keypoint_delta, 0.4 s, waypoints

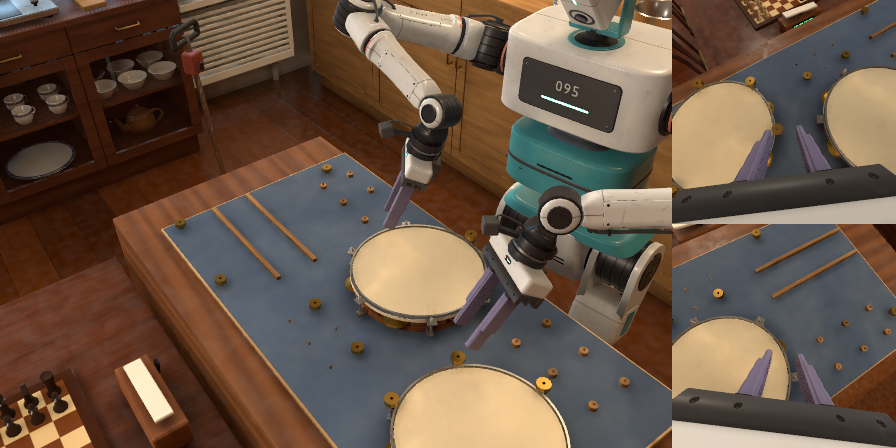R 72 851 1092, -35 94 3, 9 0 100, 44. L 181 840 758, -47 88 -10, -21 0 98, 44. Base. Camera 953, -3 62 78, 100 5 0

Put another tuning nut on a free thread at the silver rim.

R362503538489493490476493490 L419507555486490500483491499 B500500500
